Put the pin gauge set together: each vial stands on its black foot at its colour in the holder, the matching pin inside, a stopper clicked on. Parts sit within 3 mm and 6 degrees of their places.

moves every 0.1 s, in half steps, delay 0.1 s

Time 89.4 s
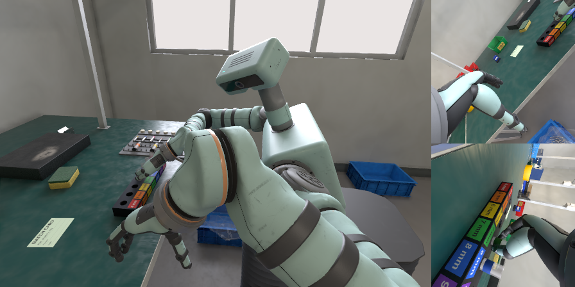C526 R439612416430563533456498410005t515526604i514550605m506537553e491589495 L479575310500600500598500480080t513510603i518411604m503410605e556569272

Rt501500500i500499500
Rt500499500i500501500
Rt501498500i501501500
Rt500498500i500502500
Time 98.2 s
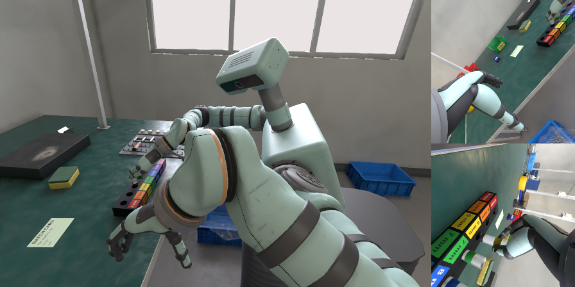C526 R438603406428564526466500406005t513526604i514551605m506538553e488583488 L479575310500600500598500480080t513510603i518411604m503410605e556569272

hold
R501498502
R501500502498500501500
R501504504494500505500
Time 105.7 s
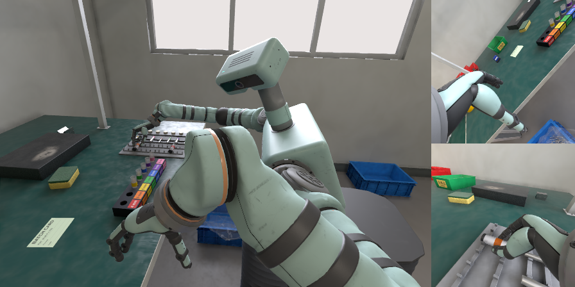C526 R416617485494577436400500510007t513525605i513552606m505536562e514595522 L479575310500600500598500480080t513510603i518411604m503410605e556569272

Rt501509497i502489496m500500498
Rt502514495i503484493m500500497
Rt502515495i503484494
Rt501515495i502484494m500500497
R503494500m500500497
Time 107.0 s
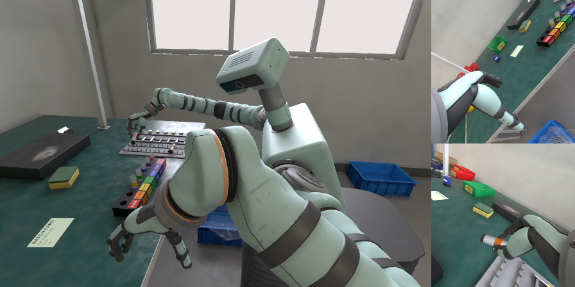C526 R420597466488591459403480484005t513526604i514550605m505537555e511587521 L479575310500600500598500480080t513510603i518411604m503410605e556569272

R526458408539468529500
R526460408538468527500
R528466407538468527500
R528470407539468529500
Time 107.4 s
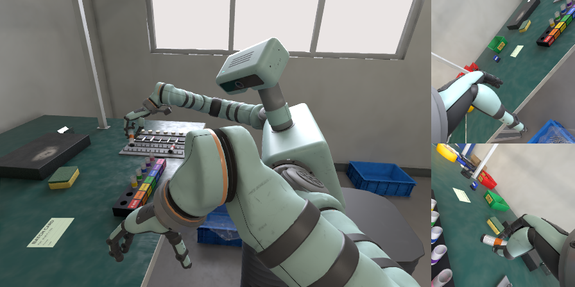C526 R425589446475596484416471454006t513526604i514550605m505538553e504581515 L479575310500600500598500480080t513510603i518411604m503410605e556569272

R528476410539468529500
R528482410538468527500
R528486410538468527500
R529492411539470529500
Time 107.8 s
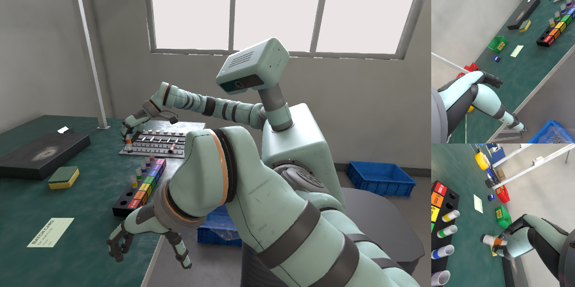C526 R430585426457590504437473427006t513526604i514550605m505538553e495577505 L479575310500600500598500480080t513510603i518411604m503410605e556569272

R529502411539470529500
R529512411538468527500
R528534414538468527500
R526554421535472527500
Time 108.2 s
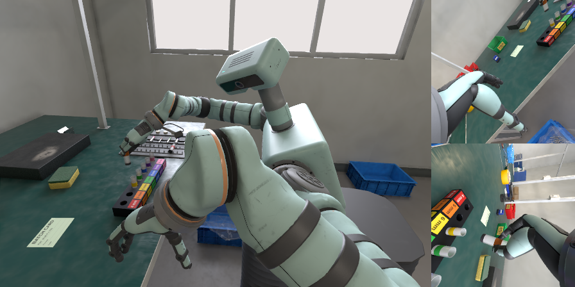C526 R434587406437576517461488409006t513526604i514550605m505538553e488574491 L479575310500600500598500480080t513510603i518411604m503410605e556569272

R518564444524480519500
R513566470513488510500
R507550490505494504500
R503528498
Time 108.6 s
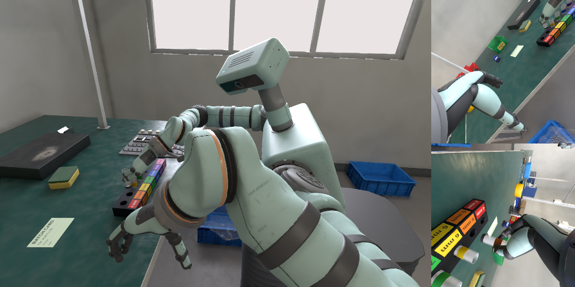C526 R437601395426564520474500403006t513526604i514550605m505538553e486581481 L479575310500600500598500480080t513510603i518411604m503410605e556569272

R503510500
hold
hold
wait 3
R502496503
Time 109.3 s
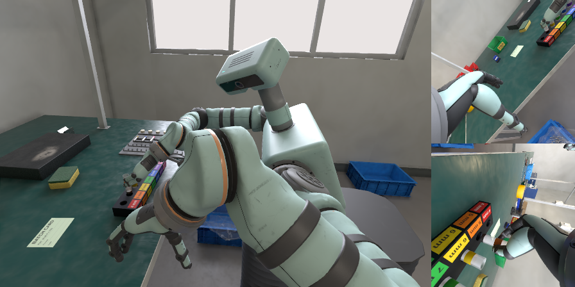C526 R437603395426564519475500403006t513526604i514550605m505538553e486583481 L479575310500600500598500480080t513510603i518411604m503410605e556569272

hold
R502496503
hold
hold
R503502500497500502500
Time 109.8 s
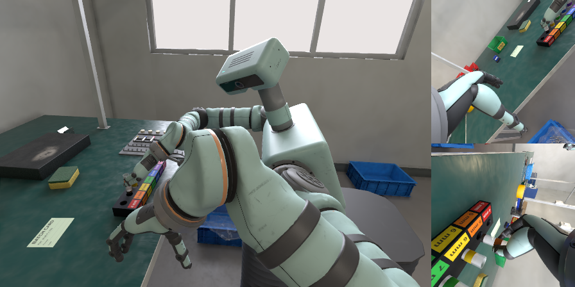C526 R437603396426564519475500403006t513526604i514550605m505538553e486583481 L479575310500600500598500480080t513510603i518411604m503410605e556569272

R504508502495500506500t503515495
R504512502
R503516500
R503522500498500501500
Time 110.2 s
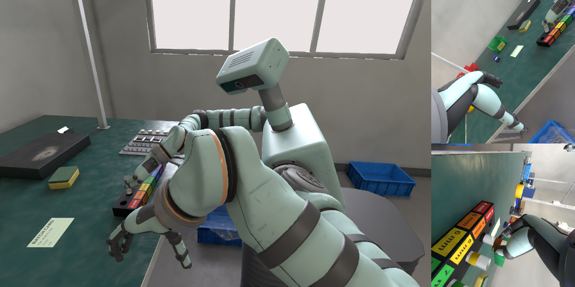C526 R437606396424563518475497403006t514526604i514550605m505538553e486586482 L479575310500600500598500480080t513510603i518411604m503410605e556569272

R501524502
R502520503
R504514502
hold
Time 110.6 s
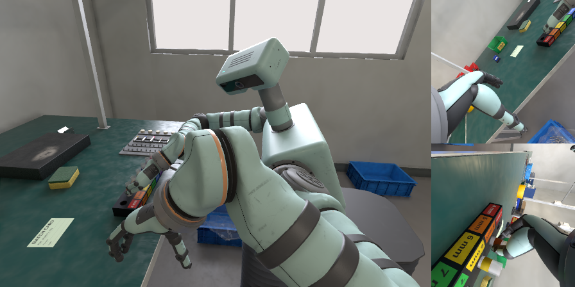C526 R437611396424562518475496403006t514526604i514550605m505538553e487590483 L479575310500600500598500480080t513510603i518411604m503410605e556569272

hold
hold
Rt501508498i501492498
Rt500499500i500499500
Ri500501500
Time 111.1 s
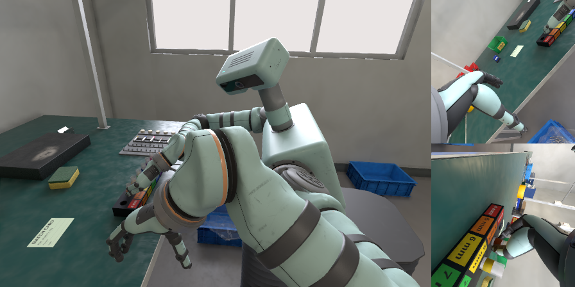C526 R437612396424562518475496403006t514526604i514551606m505538553e487591483 L479575310500600500598500480080t513510603i518411604m503410605e556569272

Rt500498500i500501500
Rt500498500i500502500
Rt500497500i500502500
Rt500496500i500505499m500499503
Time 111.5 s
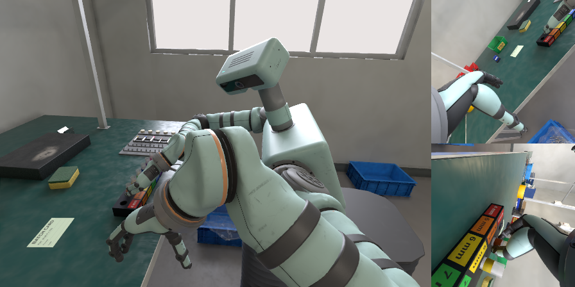C526 R437612396424562518475496403010t514523604i514553606m505538553e487591483 L479575310500600500598500480080t513510603i518411604m503410605e556569272

Rt499497500
Rt499499500m500498506
Ri499502500m500499506
R504488499m500500505
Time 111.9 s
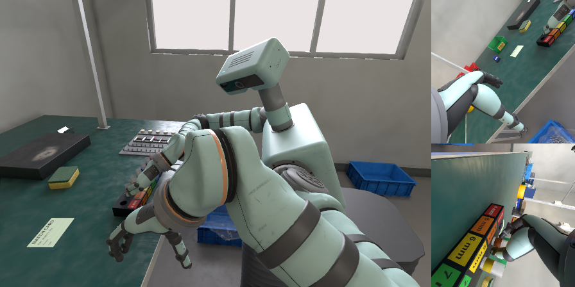C526 R437612396424562518475496403014t513520604i513558605m505536557e487591483 L479575310500600500598500480080t513510603i518411604m503410605e556569272

R509470498m500501504e494476499
R512440509495502496500m500500502
R511404529488508491500m500500501
R512396553478516484500
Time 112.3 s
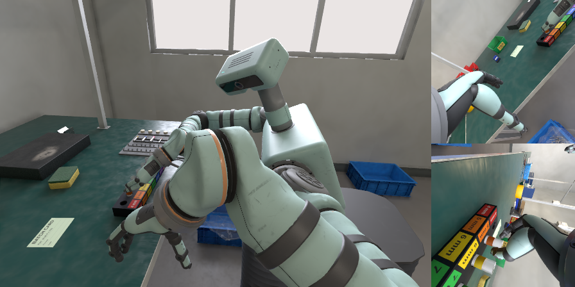C526 R439605396425564517474495404014t513521604i513558605m505536562e486586483 L479575310500600500598500480080t513510603i518411604m503410605e556569272

R515418581466526475500
R516448598460532470500
R515472604459534468500
R515488604458534467500
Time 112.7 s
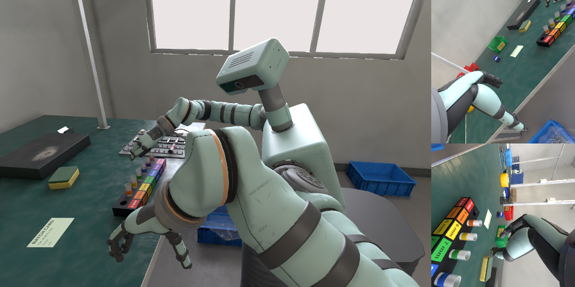C526 R442588412439578512456479413014t513521604i513558605m505536562e491578497 L479575310500600500598500480080t513510603i518411604m503410605e556569272

R516498602456534468500
R516506605456534468500
R516512605458534467500
R516518605458534467500
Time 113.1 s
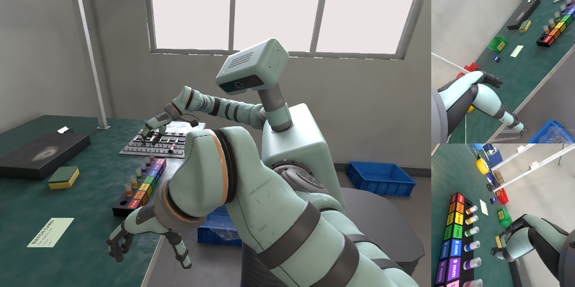C526 R446588434461592496430468436014t513521604i513558605m505536562e504580516 L479575310500600500598500480080t513510603i518411604m503410605e556569272

R516522605459534468500
R515526604459534468500
R516530602457534469500
R518536601457534469500
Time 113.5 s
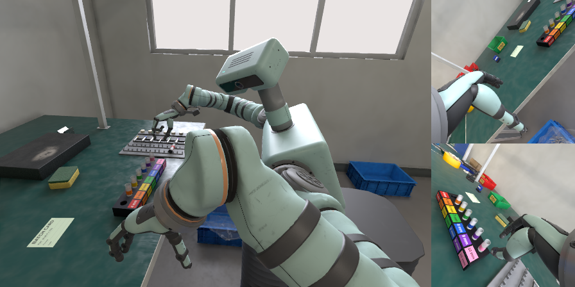C526 R451594458482593469408473472014t513521604i513558605m505536562e530581534 L479575310500600500598500480080t513510603i518411604m503410605e556569272

R518542601458532467500
R515546594460530470500
R513548580465528473500
R511542559474522479500
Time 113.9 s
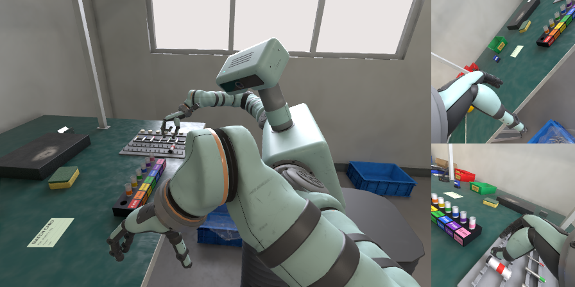C526 R454603476491584446401488498014t513521604i513558605m505536562e545579538 L479575310500600500598500480080t513510603i518411604m503410605e556569272

R509532528486512488500
R504518509494506495500
hold
R503498500
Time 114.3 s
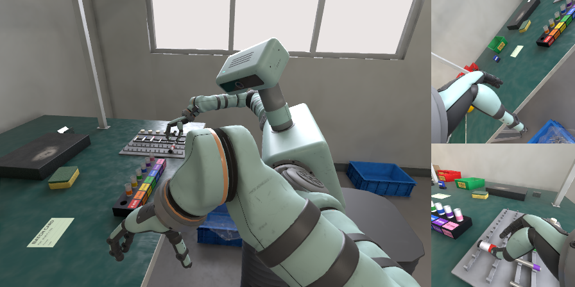C526 R456610484493576436401499510014t513521604i513558605m505536562e550578539 L479575310500600500598500480080t513510603i518411604m503410605e556569272

hold
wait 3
R503498498
R502498496
hold
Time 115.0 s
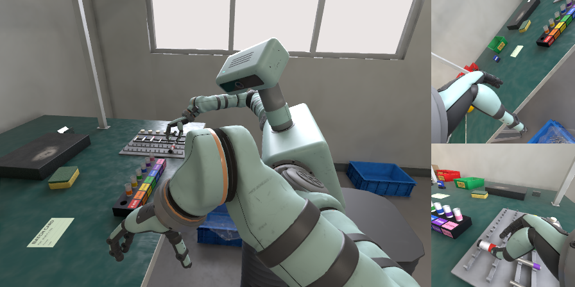C526 R456610484493576436401500510014t513521604i513558605m505536562e551578539 L479575310500600500598500480080t513510603i518411604m503410605e556569272

hold
hold
R502508493500498500500
R500520487
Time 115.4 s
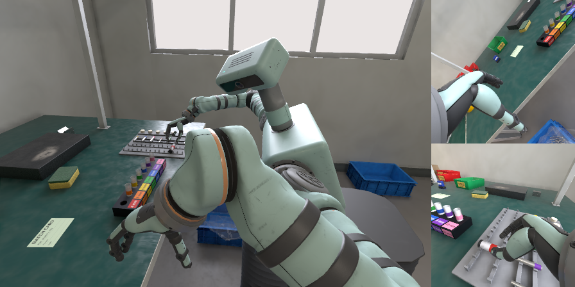C526 R456610484493576436401500510014t513521604i513558605m505536562e550578539 L479575310500600500598500480080t513510603i518411604m503410605e556569272

R500524487
R501522492
R502514496
R503508498
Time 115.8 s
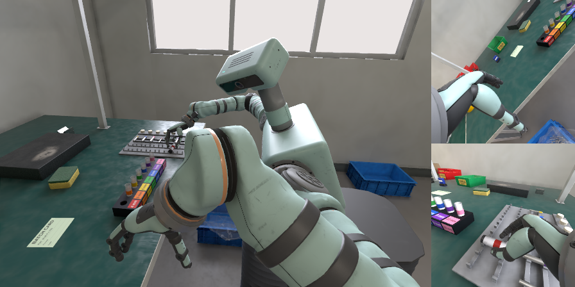C526 R455616481494576436400500510014t513521604i513558605m505536562e549582539 L479575310500600500598500480080t513510603i518411604m503410605e556569272

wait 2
R501498502
hold
Rt500502500i500498500
Rt500504500i500496500
Ri500496500
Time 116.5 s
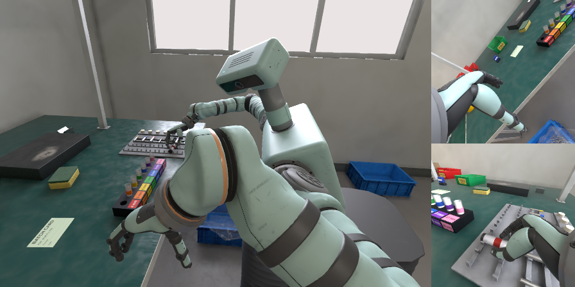C526 R455617481494576436400500510013t513521604i513558605m505536562e549583539 L479575310500600500598500480080t513510603i518411604m503410605e556569272

Rt499504500i500496500
Ri500495500
Rt499503500
Rt500501500i500499500
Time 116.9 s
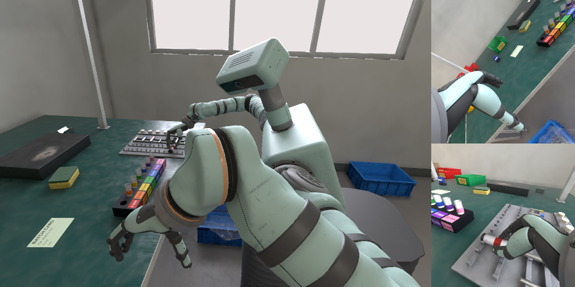C526 R456617481494576436400500510007t513525604i513554605m505536562e549583539 L479575310500600500598500480080t513510603i518411604m503410605e556569272

Rt501505498i501495498
Rt501511497i502489496m500500498
Rt502515495i503484494m500500497
Ri502486495
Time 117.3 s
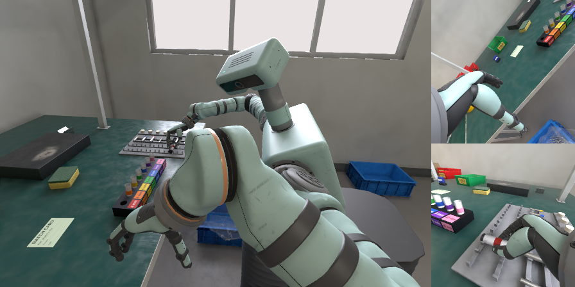C526 R456617481494576436400500510005t513526604i513552605m505536562e549583539 L479575310500600500598500480080t513510603i518411604m503410605e556569272

Rt501515495i502486495m500500497
R503494500m500500497
R502480499502498499500
R501460492504496502500m500500497
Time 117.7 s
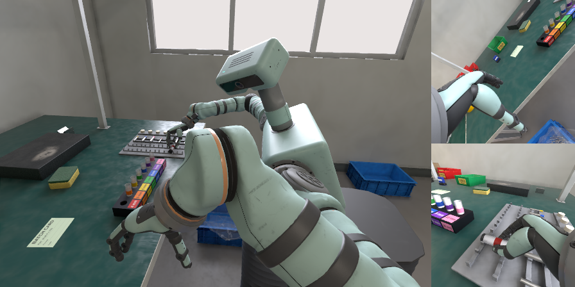C526 R456617481494576436400500510005t513527604i513551605m505536558e549583539 L479575310500600500598500480080t513510603i518411604m503410605e556569272

R497434465513488510500
R491416437524478519500
R487420415532472526500t502515495m500500498
R486432404535468531500
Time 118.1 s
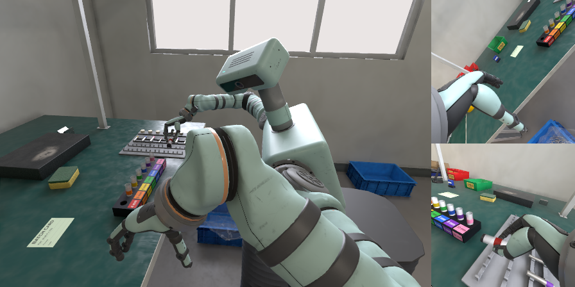C526 R454604474494582444400492500005t512527604i513551605m506536555e543580538 L479575310500600500598500480080t513510603i518411604m503410605e556569272

R486442401538466531500
R486450401538466531500
R488456400537466533500m500501499
R488462400535466531500
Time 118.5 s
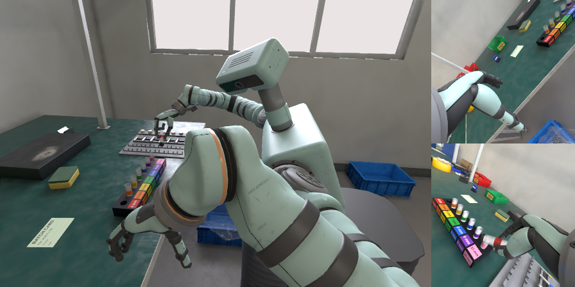C526 R450592453485593467408475470005t512527604i513551605m506536554e522581530 L479575310500600500598500480080t513510603i518411604m503410605e556569272

R487468402537466530500
R488472404537466530500
R488478404535466531500
R488484404537466533500
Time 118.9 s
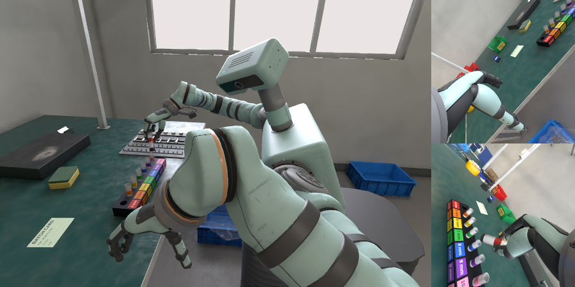C526 R446586432469595489427469439005t512527604i513551605m506537553e503577515 L479575310500600500598500480080t513510603i518411604m503410605e556569272

R488490404537468533500
R488494404535468531500
R490504406535466531500
R488516407535466531500
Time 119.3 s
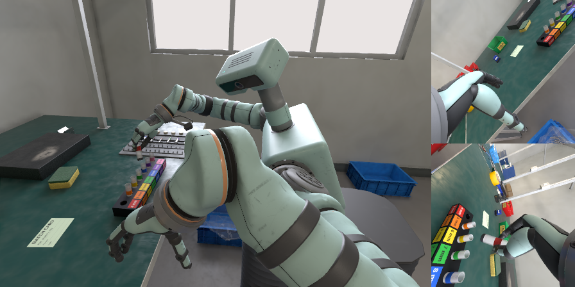C526 R442583411449586505452476416005t512527604i513551605m506537553e491574496 L479575310500600500598500480080t513510603i518411604m503410605e556569272

R488538410537466530500
R488556414534468529500
R493570438524476522500
R498574467513486510500
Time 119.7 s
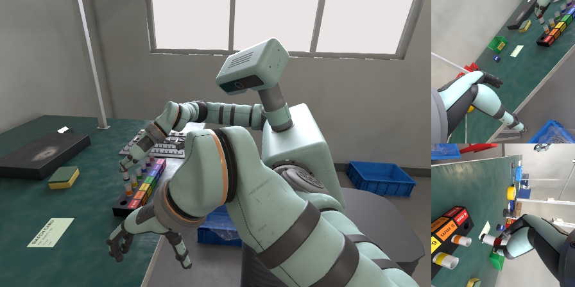C526 R438591390429569512479495402005t512527604i513551605m506537553e485576478 L479575310500600500598500480080t513510603i518411604m503410605e556569272

R500556490505494504500
R502530499
R503510500
hold
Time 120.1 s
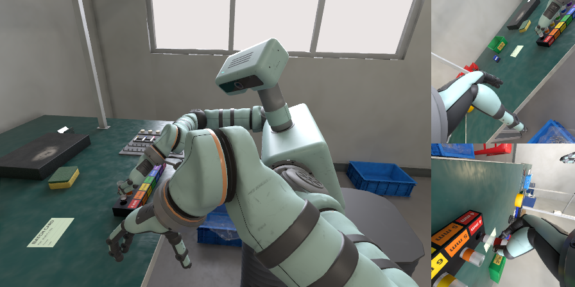C526 R437603385424564512485501401005t512527604i513551605m506537553e484583474 L479575310500600500598500480080t513510603i518411604m503410605e556569272

R502498503
hold
hold
hold
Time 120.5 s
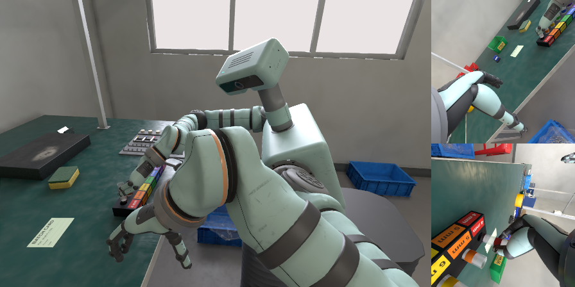C526 R437604385425565512485501401005t512527604i513551605m506537553e484584474 L479575310500600500598500480080t513510603i518411604m503410605e556569272

hold
R502494503
hold
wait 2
R501500502494500502500
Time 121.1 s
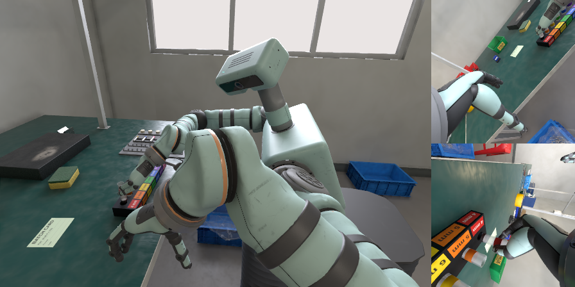C526 R437603386425565512485501401005t512527604i513551605m506537553e484584475 L479575310500600500598500480080t513510603i518411604m503410605e556569272

R498504501491500502500t503515495
R498510501494500502500
R501518502
R503522500
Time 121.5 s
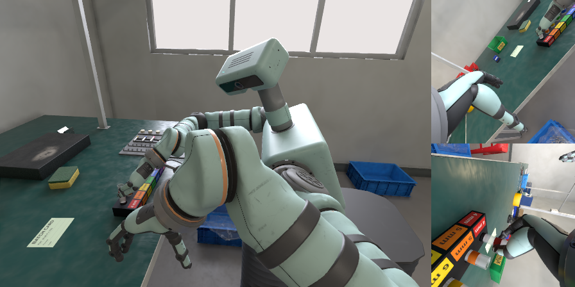C526 R436606386424564509485496401005t513527604i513551605m506537553e485587476 L479575310500600500598500480080t513510603i518411604m503410605e556569272

R503524500
R501520502
R502512503
R504506502
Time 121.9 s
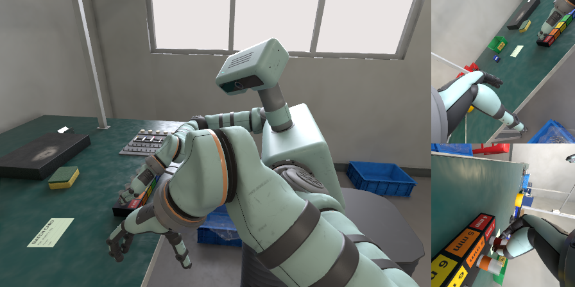C526 R436611386424564509485496401005t514527604i513551605m506537553e485590476 L479575310500600500598500480080t513510603i518411604m503410605e556569272

hold
hold
R501496502
Rt501511497i502490497
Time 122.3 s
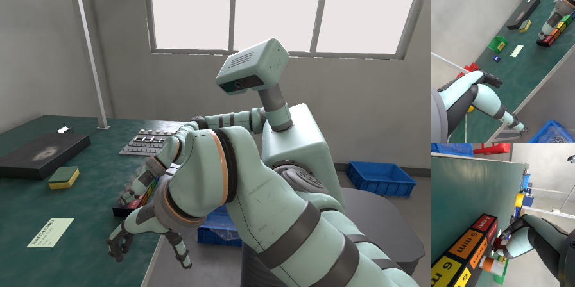C526 R436612386424564509485496401005t513527604i513551605m506537553e486591476 L479575310500600500598500480080t513510603i518411604m503410605e556569272

Rt500504499i500496499
Rt500499500i500501500
Rt500499500i500501500
Rt500498500i500502500
Rt500498500i500502500
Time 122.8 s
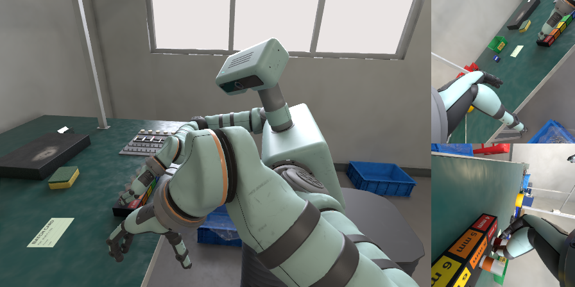C526 R436612386424564509485496401008t513525604i513553605m506537553e486591476 L479575310500600500598500480080t513510603i518411604m503410605e556569272

Rt500497500i500503500
Ri500502500m500500501
Rt500497500i500502500m500499505
Rm500500505
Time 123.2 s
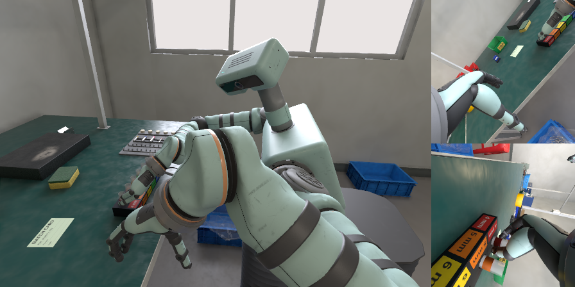C526 R436612386424564509485496401011t513523604i513556605m506537553e486591476 L479575310500600500598500480080t513510603i518411604m503410605e556569272

R503494500i500501500m500500505
R507480500i500501500
R512458503499502498500
R514424519494506495500m500500502
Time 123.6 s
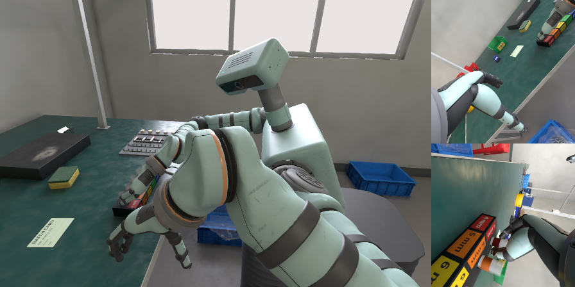C526 R437610385424564509485496401014t513521604i513558605m506537558e485590476 L479575310500600500598500480080t513510603i518411604m503410605e556569272

R517398537484512489500
R523410565474522479500e508454551
R528436589466530471500m500500502
R530462600462534469500
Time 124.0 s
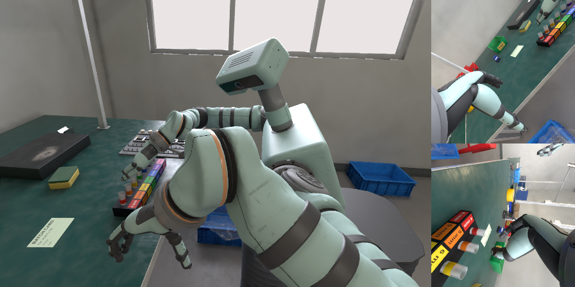C526 R441593393431572509475487404014t513521604i513558605m506537560e486581483 L479575309500600500598500480080t513510603i518411604m503410605e556569272

R529482603461536467500
R530494605461536467500
R532504603461536467500
R532512606461534467500
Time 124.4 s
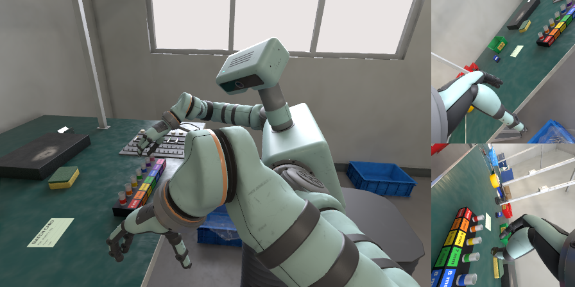C526 R448588415451587499446469421014t513521604i513558605m506537562e494581502 L479575310500600500598500480080t513510603i518411604m503410605e556569272

R532518606461534467500
R531522609459536465500
R531526609461536464500
R532532611462534466500
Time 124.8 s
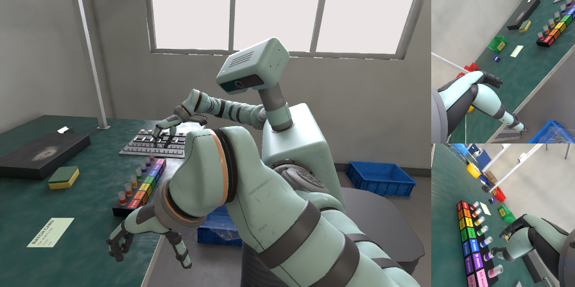C526 R455592437471594481421465449014t513521604i513558605m506537562e512584523 L479575310500600500598500480080t513510603i518411604m503410605e556569272

R534536612461534467500
R533542615459536465500
R534546617461534467500
R536552618463534467500
